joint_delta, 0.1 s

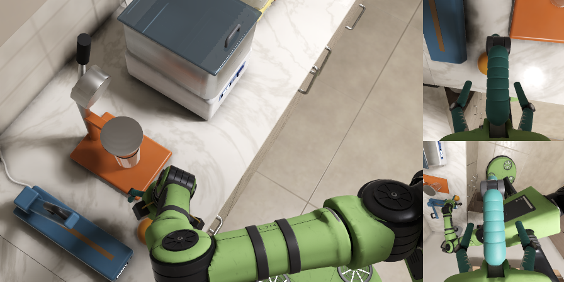R joints 158 7 -101 76 -24 105 -109, 285 21 661, 0 0 -100, 0 -100 0, 102. L joints 62 95 -110 105 -125 46 -72, 267 553 77, 6 26 -96, 97 -23 -1, 102. Torso joints 916. Camera -33 549 1184, 38 -15 -91, -22 -97 7

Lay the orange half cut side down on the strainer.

R500499500499499500500500 L489540495476616423412500
